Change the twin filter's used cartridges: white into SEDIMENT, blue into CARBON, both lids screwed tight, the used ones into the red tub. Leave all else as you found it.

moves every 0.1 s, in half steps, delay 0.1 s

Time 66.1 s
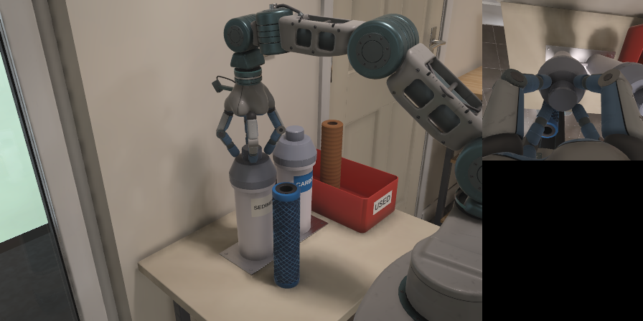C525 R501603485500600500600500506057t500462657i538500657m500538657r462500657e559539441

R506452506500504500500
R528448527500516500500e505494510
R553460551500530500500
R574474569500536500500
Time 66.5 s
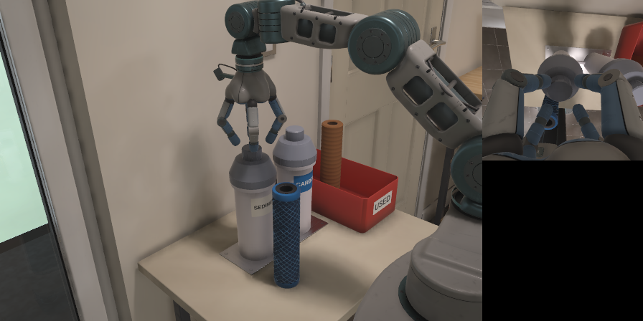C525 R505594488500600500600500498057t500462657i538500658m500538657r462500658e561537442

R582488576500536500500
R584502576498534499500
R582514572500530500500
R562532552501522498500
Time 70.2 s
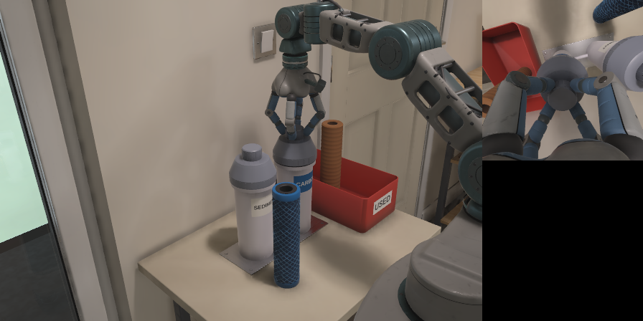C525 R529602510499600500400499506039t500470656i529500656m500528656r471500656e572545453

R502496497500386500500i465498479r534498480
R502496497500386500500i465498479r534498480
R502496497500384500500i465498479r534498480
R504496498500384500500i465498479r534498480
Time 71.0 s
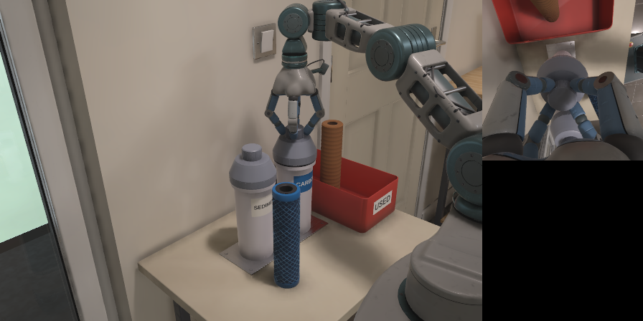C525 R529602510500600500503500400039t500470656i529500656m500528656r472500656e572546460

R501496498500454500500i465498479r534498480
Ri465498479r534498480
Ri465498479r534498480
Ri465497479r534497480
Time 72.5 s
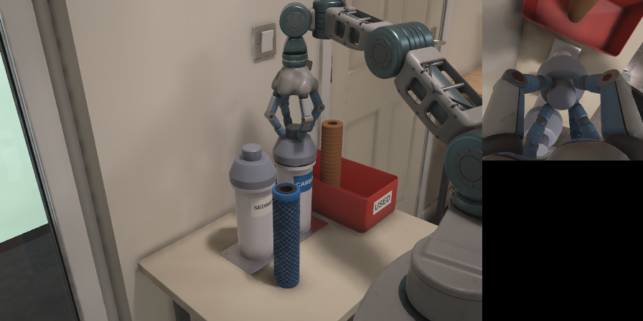C525 R529602510500600500529500404053t500464657i536500657m500536657r464500657e572545461

R500500500500602500500
R500500500500606500500m500501500
R500500500500606500500m500501500
R500500500500606500500
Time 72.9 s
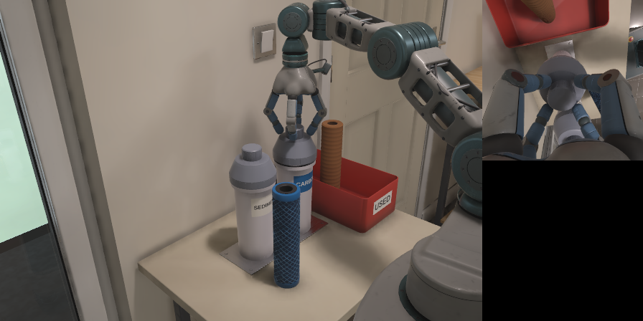C525 R529602510500600499457499410056t500462657i538500658m500537657r463500658e573545457

R500498500501606498500
R499498502501606498500
R497500501500606500500
R500500500500606500500
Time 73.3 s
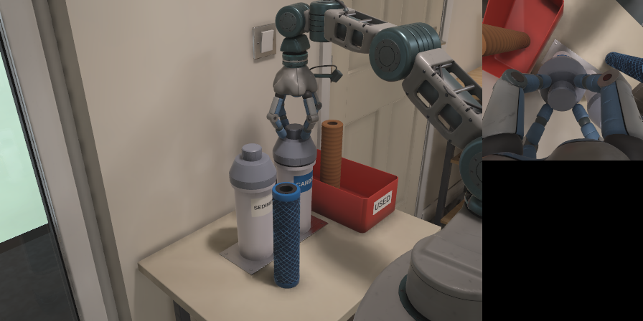C525 R529602510500600500406500465056t500462657i538500658m500538657r463500658e573544454

R500498500501604498500e489486481
R500498500501604498500
R497498501501604498500e495478492
R500502500500606500500
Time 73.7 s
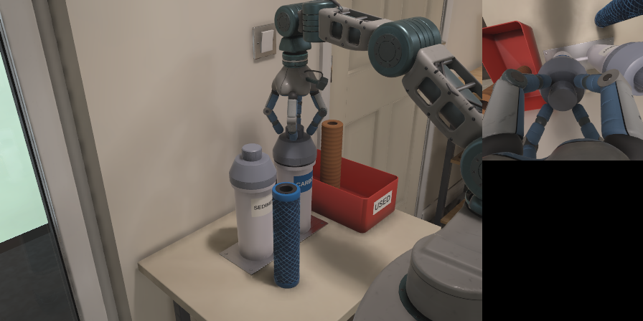C525 R529602510500600500408500540056t500462657i538500658m500538657r463500658e571541452

R500500500502606501500
R500500500500606500500
R500498500500606500500
R499500502500606500500
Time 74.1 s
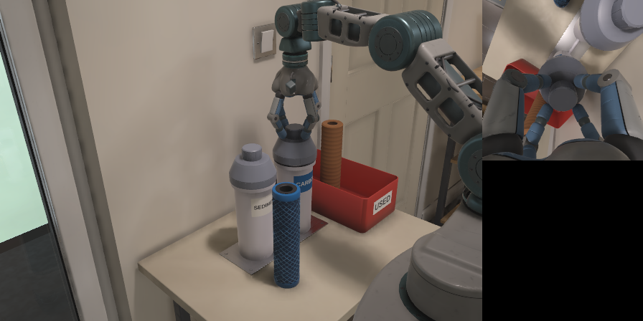C525 R529602510500600500462500593056t500462657i538500658m500538657r463500658e571538451

R500500500500606500500e500502500
R500500500500606500500
R500500500500606500500
R500498500500600500500e502502501
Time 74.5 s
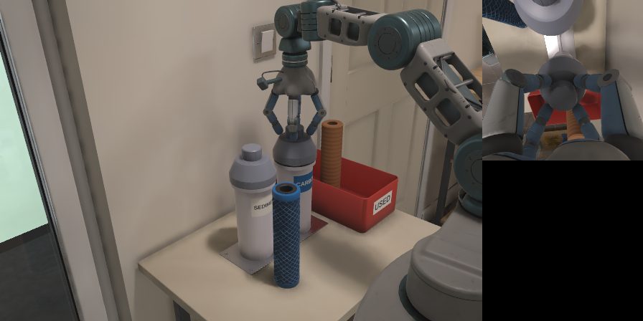C525 R529602510500600500537500593056t500462657i538500658m500538657r463500658e571538451

R500498500500564500500
R500500500500524500500
hold
hold
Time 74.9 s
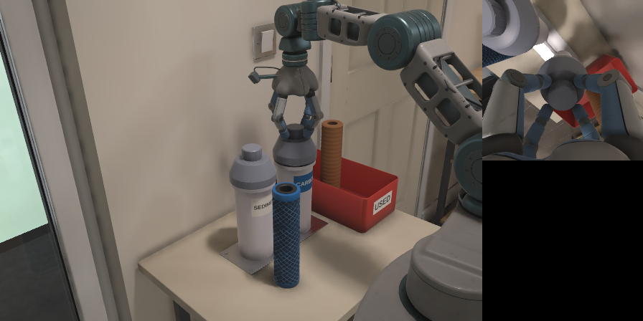C525 R529602510500600500569500572056t500462657i538500658m500538657r463500658e571539451

hold
Rt500511500i489500500m500489500r511500500
Rt500506498i490500497m500491497r510500497
Rt500503500i496500500m500497500r504500500
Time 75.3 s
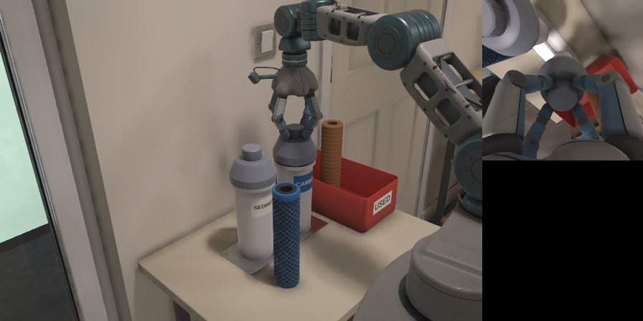C525 R529602510500600500569500572043t500469657i531500657m500531657r469500657e571539451

Rt500501500i498500499m500498500r503500499
Rt500512496i482500493m500483494r518500493
Rt500521491i468500484m500469485r532500484
Rt500525487i462500478m500463478r538500477
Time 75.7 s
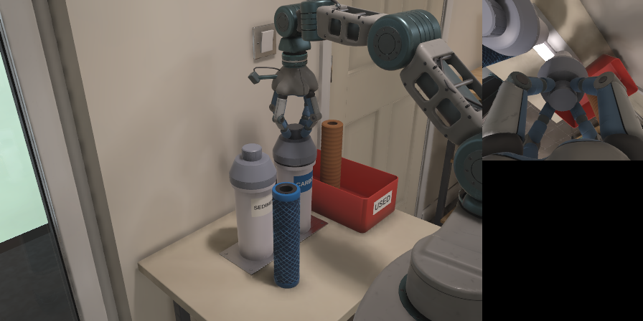C525 R529602510500600500569500572039t500471656i529500657m500529657r471500657e571539451

Rt500524488
R500498500500478500500r537500478
R500498500500438500500
R500498500500406500500
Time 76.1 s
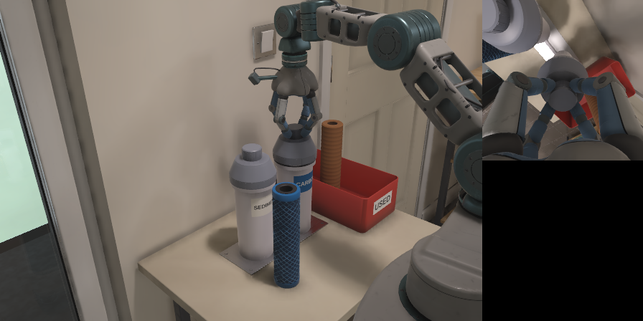C525 R529602510500600500554500584038t500472656i528500656m500529656r471500657e571538451

R500496500500394500500e500504500
R500496500500394500500
R500496500500394500500
R500496500500394500500e501504503
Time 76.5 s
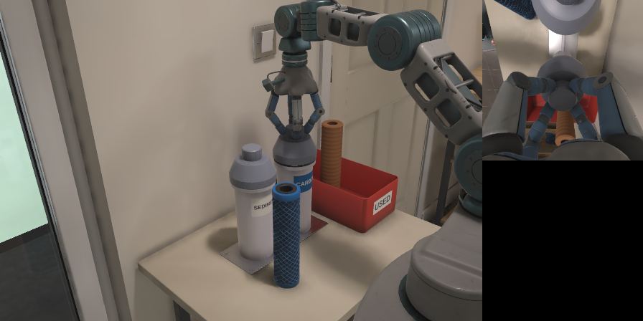C525 R529602510500600500481500598038t500472656i528500656m500529656r471500657e571538451

R500496500500394500500
R500496500500394500500
R499496502500394500500
R499496502500394500500
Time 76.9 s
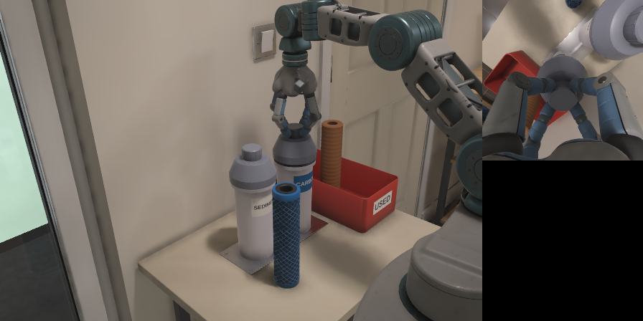C525 R529601510500600500418500557038t500472656i528500656m500529656r471500657e571539451

R500496500500394500500
R500496500500394500500
R499496502500394500500
R499496502500394500500e498516506
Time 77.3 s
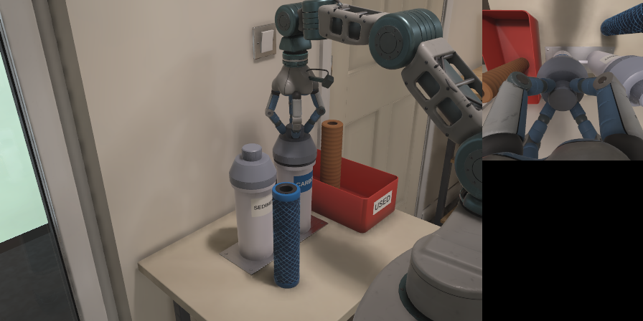C525 R529601510500600500401500484038t500472656i528500656m500529656r471500657e571538452

R499496502500394500500
R500496500500394500500
R500496500500394500500
R500496500500396500500
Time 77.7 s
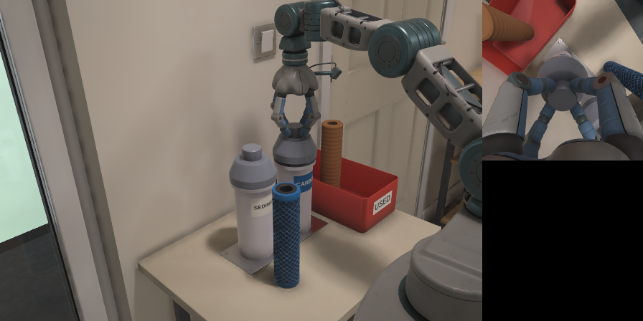C525 R529601510500600499440500420038t500472656i528500656m500529656r471500657e572544453

R500496500500396500500
R500494500500394500500
R500494500500394500500
R500492500499418502500
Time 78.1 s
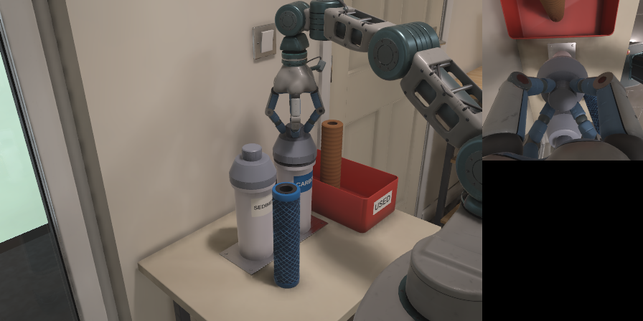C525 R529601510501600500512500401038t500472656i528500656m500529656r471500657e573545457

R498486499499458502500
R498488499
hold
hold
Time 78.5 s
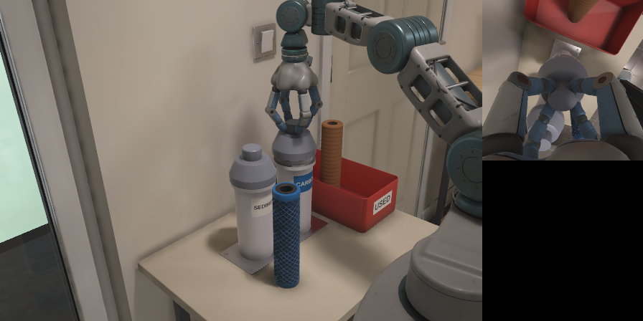C525 R529599510500600500531500405038t500472656i528500656m500529656r471500657e572542458

hold
R501498498
Re501502487
R500498500e500502478
Re498504477
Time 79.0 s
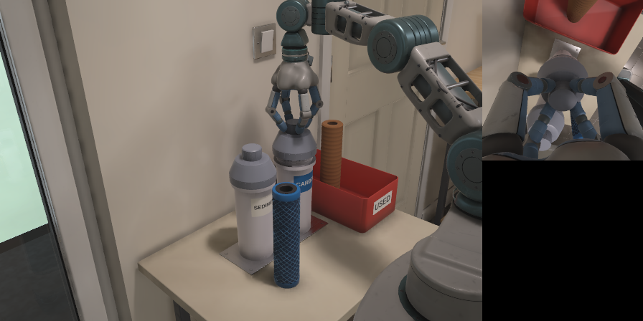C525 R529599510500600499530499405038t500472656i528500656m500529656r471500657e572542456

Re496504483
Re495506485
R502496501e495502485
R501474498e489482484
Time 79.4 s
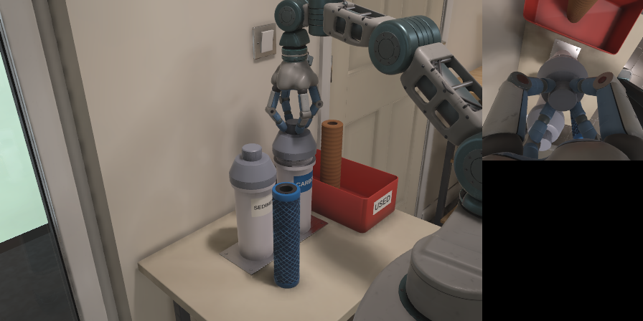C525 R529599510500600500530500405038t500472656i528500656m500529656r471500657e572542454

R500448496e488462482
R501436487502508501500e494464480
R511442469500518500500t500522489
R523464439500528500500
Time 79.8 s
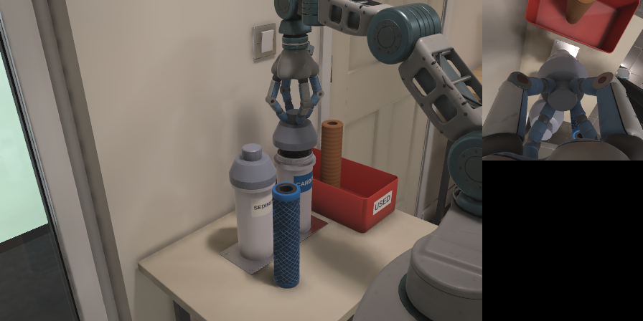C525 R529589508500600500527500404038t500472656i528500656m500529656r471500657e571535449

R533488412500534500500
R539518399500536500500
R539538402500538500500
R538558411498536499500
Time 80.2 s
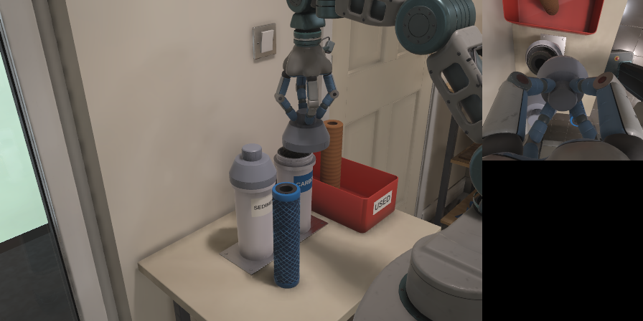C525 R536589490500600501502501400038t500472656i528500656m500529656r471500657e583528432

R538572419498534499500
R537582428497534501500
R534586436499534502500
R530592443500532500500
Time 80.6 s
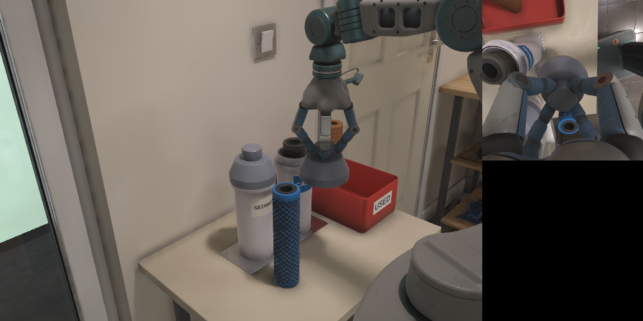C525 R544605474500600500477500403038t500472656i528500656m500529656r471500657e590524419

R528596449498530499500
R524602459498530499500
R523604465500528500500
R521606471500528500500e487512520
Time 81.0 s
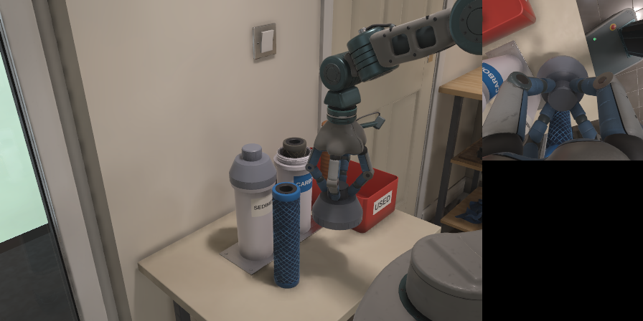C525 R549626464500600500455500410038t500472656i528500656m500529656r471500657e589526416

R518606476500526500500e479518532
R511602486500524500500
R508590488500520500500
R504568493500512500500
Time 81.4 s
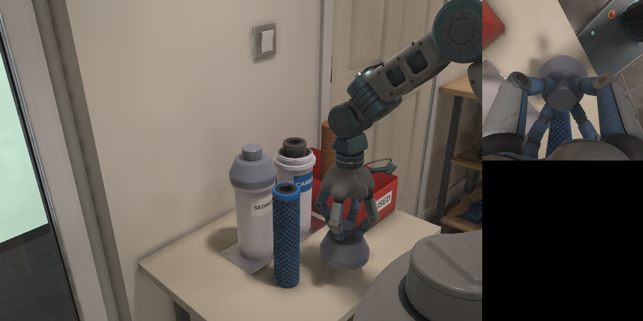C525 R552648460500600500440500420038t500472656i528500656m500529656r471500657e584532423

R501546498500506500500
R500524500
hold
hold
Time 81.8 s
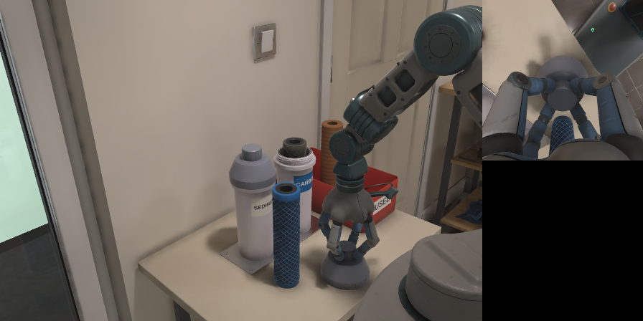C525 R553657459500600500436500423038t500472656i528500656m500529656r471500656e582535426

Rt500518492i469500483m499470484r531500483
Rt500507497i488500495m500488495r512500495
R500500500t500499500i501500500m500501500r499500500
Rt500497500i503500500m500503500r497500500
Rt500496500i504500500m500504500r496500500
Rt500490500i511500500m500510500r489500500
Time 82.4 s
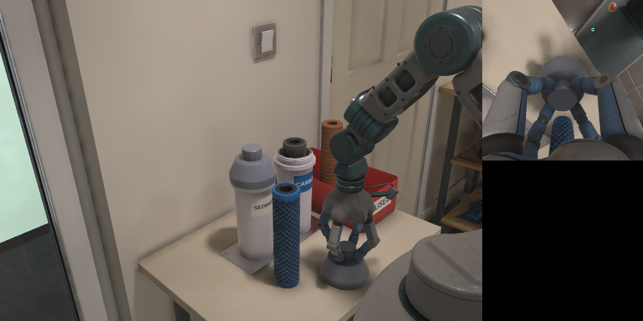C525 R553657459500600500436500423044t500469656i531500657m500532657r468500657e582535426

Rt500491501
Rm500507501
R500496500
R500476500502500501500r500500501
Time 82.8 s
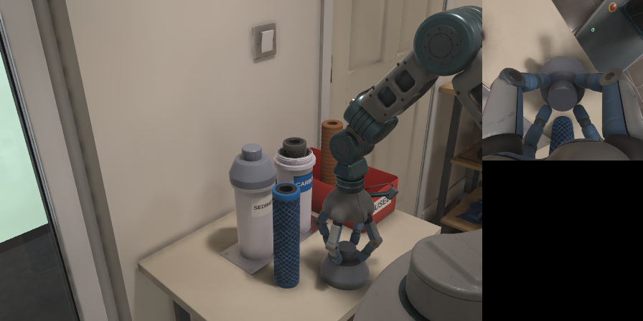C525 R553657459500600500436500423062t500460657i541500657m500541657r459500657e582535426

R500452504
R496428521506502509500
R491414544514504516500i500500501e545468460
R489406555519504519500e547468457
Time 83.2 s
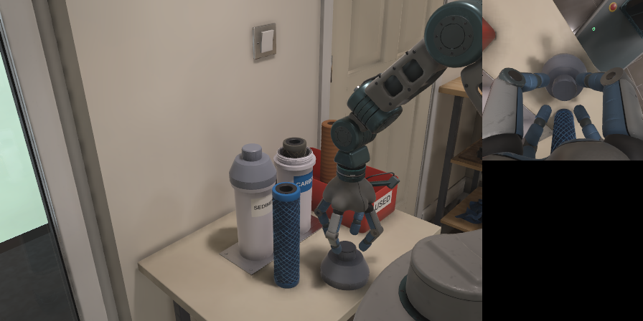C525 R552645462496600503436500423063t500459657i542500657m500541658r459500658e588528420

R488404556520504520500
R487406558519506522500
R490406560519506522500
R489406557519504522500
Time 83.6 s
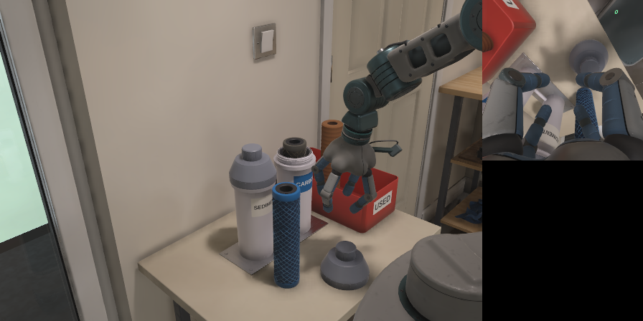C525 R549625475482597518433501426063t500459657i542500658m500541658r459500658e597522413

R487406558519504522500
R487406558521506523500
R488408556519506522500
R490420548516504520500
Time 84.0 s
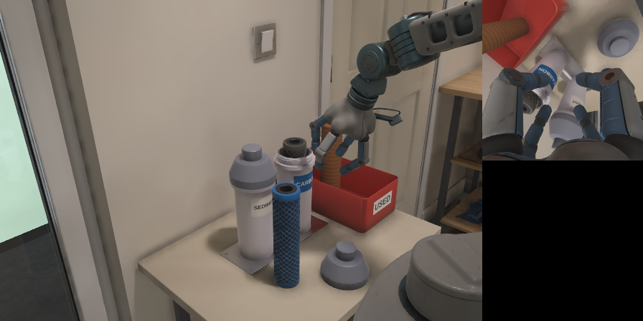C525 R546605487468589533430501429063t500459657i542500658m500541658r459500658e602519409

R490436541514502516500
R494462525510502511500
hold
hold
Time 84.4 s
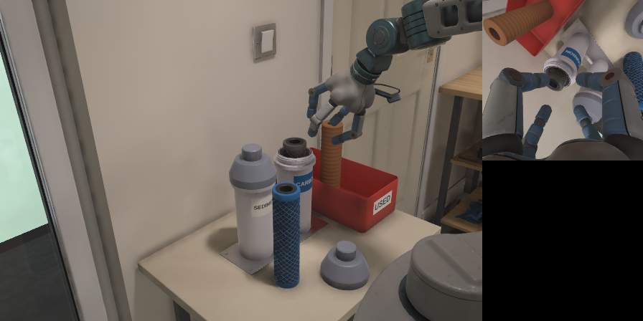C525 R545593494460582540429500430063t500459657i542500658m500541658r459500658e604518408

hold
R500500500
Rt500497501i503500501m500502501r496500501
Rt500486504i522500503m500514504r477500503
Rt500468504i548500500m500532504r453500501
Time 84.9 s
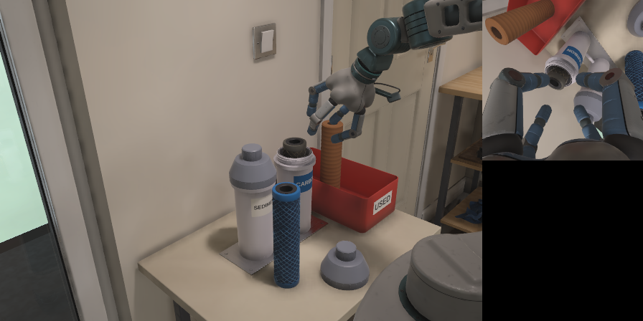C525 R545594494460582540429500430067t500457658i544500658m500543658r457500659e604518408

Rt500458501i563500489m500539501r433500486
Rt500467497i555500482m500537496r442500479
Rt500479495i532500485m500525495r468500485
Rt500491497i518500488r485500490
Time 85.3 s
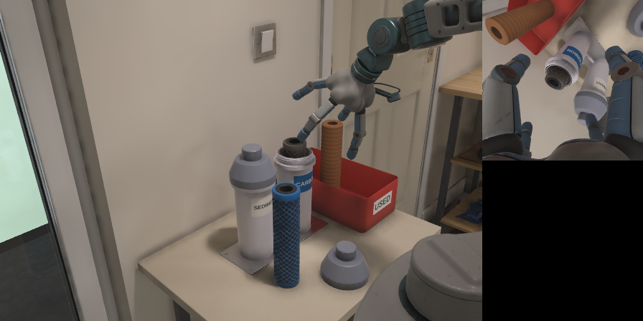C525 R545594494460582540429500430153t500413659i609500649m500585660r389500648e604518408

Ri511500491r491500493
Ri508500493
R494508506t500511500m500489500r496500496
R482522517t500512500m500488500
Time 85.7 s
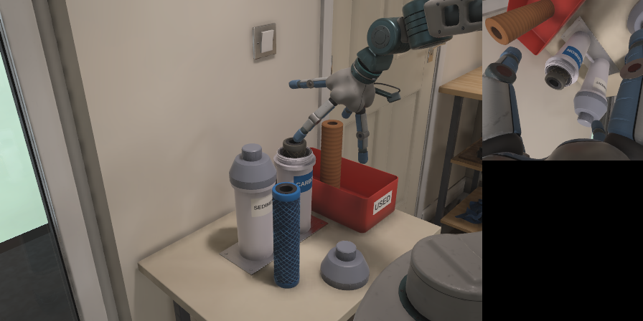C525 R545594494460582540429500430161t500407657i623500639m500593657r377500639e604519409

R468540532t500511500m500489500
R455558545t500511500m500489500
R450562551t500511500m500489500
R455558545t500511500m500489500
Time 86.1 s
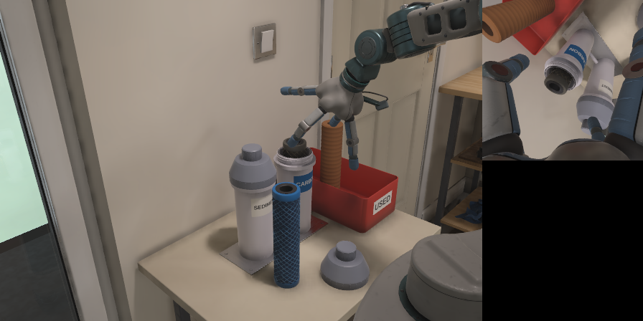C525 R537603502460583540429500430134t500424658i624500638m500577658r376500638e597523421

R465546537t500511500m500489500
R473534528t500511500m500489500
R481522519t500511500m500489500
R490510508t500511500m500489500
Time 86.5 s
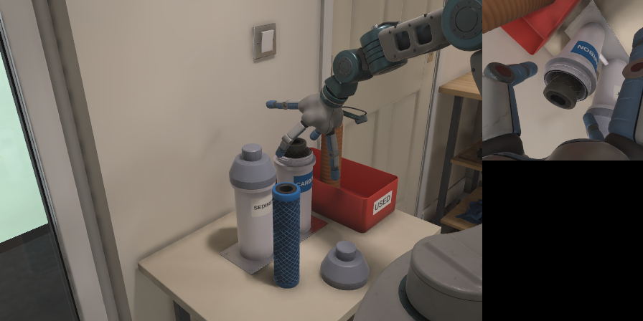C525 R530612509460583540429500430107t500439658i624500638m500564658r376500638e591527429

Rt500512500m500489500
Rt500506500m500489500
Rt500505500m500495500
Rt500503500m500495500
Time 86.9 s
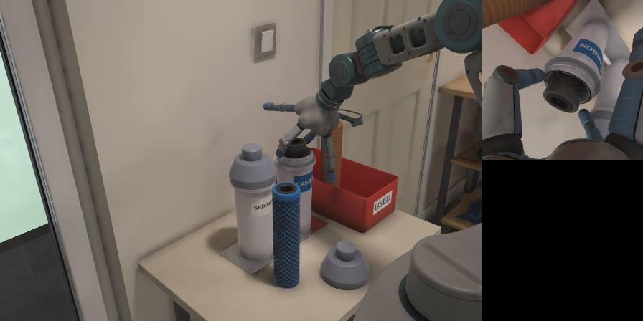C525 R530613509460582540429500430082t500450658i624500638m500551658r376500638e591527429

Rt500504499i500500501m500495499
Rt500503500m500497500
Rt500512500m500487500
Rt500512500m500488500
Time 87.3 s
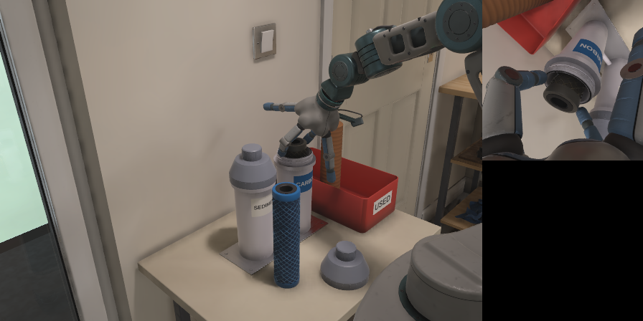C525 R530613509460582540429500430073t500455658i624500638m500547658r376500638e591527429

Rt500504500
Rt500509497i499500501m500485495r502500501
R500500500t500519492i496500504m500472488r505500504
R500492500t500524489i493500506m500467483r507500506
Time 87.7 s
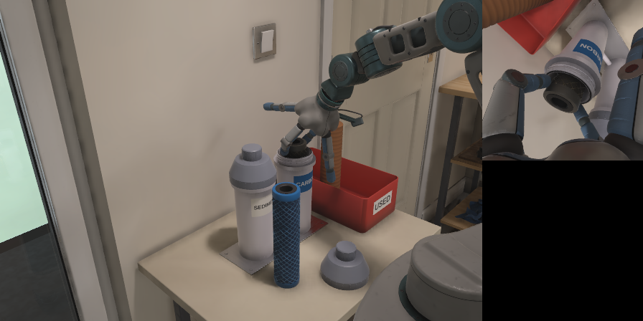C525 R530613509460582540429500430055t500463657i623500639m500537657r377500639e591527429

R500468500t500522490i493500506m500468484r507500505
R500438500t500524490i493500505m500464482r507500505e510488485
R500408500t500525490i493500505m500461480r507500505e513482480
R500392500i493500505m500460479r507500505e514482478
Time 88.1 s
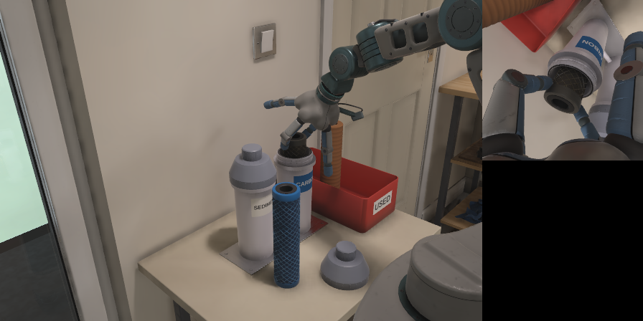C525 R530605509460582540429500430053t500465656i615500646m500537657r386500646e593525426

R500386500i493500505r507500505
R500388500i493500505r507500504
R498388499m500461480r507500504
R499388502t500524490i498500501r508500504
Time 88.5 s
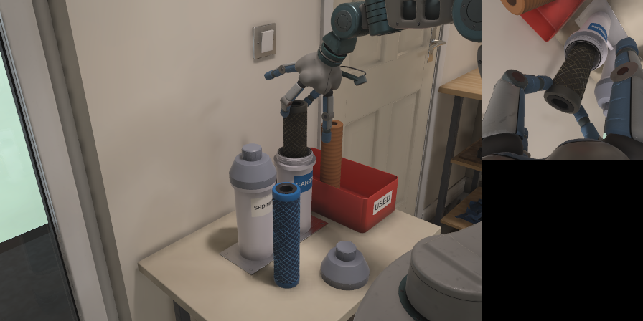C525 R530582509460582540429500430053t500465656i607500652m500537657r394500651e595521423

R500388500i502500498r507500504
R500394500
R503408502500502500500i498500501r503500502
R516428508498508499500i494500503m500462480
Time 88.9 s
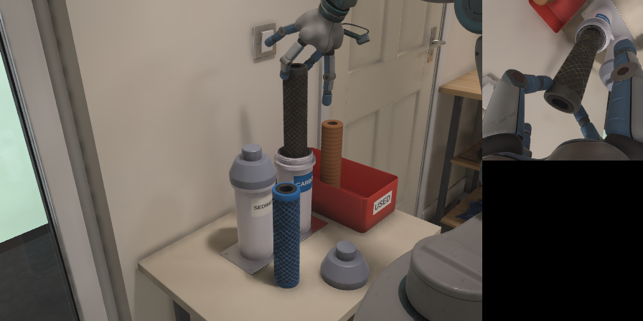C525 R530560509460582540429500430053t500465656i607500651m500537657r401500655e595519425

R547454519497520498500
R575482527497528498500i495500502
R591510532498532499500i495500502
R593534533500532500500e525502483
